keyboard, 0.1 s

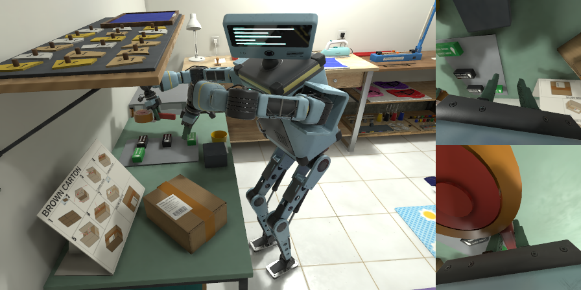R -376 714 1529, 27 95 -14, 20 9 98, 22. L -165 607 1116, -33 94 9, -25 0 -97, 40. Base. Camera 802, -2 51 86, 100 4 0

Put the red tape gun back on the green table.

R> d1 f19 w5 i1 q2 x22
